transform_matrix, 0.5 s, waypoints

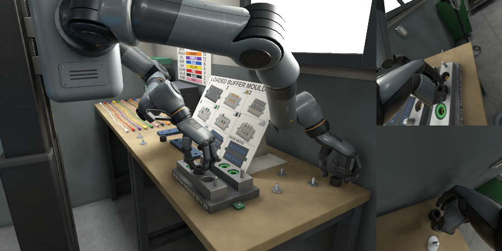R 684 -279 34, 0 -1 -100, 65 -76 1, 38, tips 17 20 123, 26 74 125, 6 74 125, -13 40 67. L 311 -148 76, 2 -3 -100, -63 78 -3, 20, tips 17 -27 123, 25 -64 125, 6 -64 125, -14 -43 56. Base. Camera 56 -765 409, 33 89 -30, 94 -35 -3
right matrix: 0.762 0.648 0.003 0.684 0.648 -0.762 -0.014 -0.279 -0.007 0.013 -1.000 0.034; gripper: 0.038; thumb: 0.017 0.020 0.123; index: 0.026 0.074 0.125; middle: 0.006 0.074 0.125; ring: -0.013 0.040 0.067
left matrix: -0.776 -0.630 0.020 0.311 -0.631 0.776 -0.026 -0.148 0.000 -0.033 -0.999 0.076; gripper: 0.020; thumb: 0.017 -0.027 0.123; index: 0.025 -0.064 0.125; middle: 0.006 -0.064 0.125; ring: -0.014 -0.043 0.056
base: 0.000 0.000 0.000

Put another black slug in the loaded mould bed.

right matrix: 0.761 0.648 0.002 0.685 0.648 -0.761 -0.014 -0.280 -0.008 0.011 -1.000 0.026; thumb: 0.017 0.019 0.124; index: 0.026 0.074 0.124; ring: -0.013 0.040 0.066
left matrix: -0.776 -0.630 0.021 0.311 -0.630 0.776 -0.026 -0.147 0.000 -0.033 -0.999 0.076; gripper: 0.006; thumb: 0.018 -0.039 0.120; index: 0.024 -0.057 0.123; middle: 0.006 -0.058 0.123; ring: -0.013 -0.043 0.056
